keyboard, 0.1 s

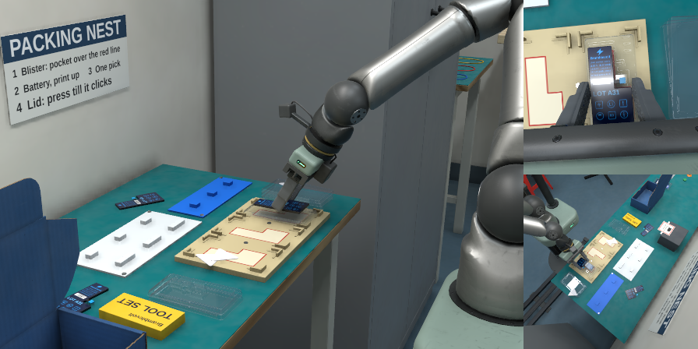R 49 482 1209, -44 87 21, 43 1 90, 48. Camera 527, 0 34 94, 100 -1 0

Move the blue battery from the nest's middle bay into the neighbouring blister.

> x4
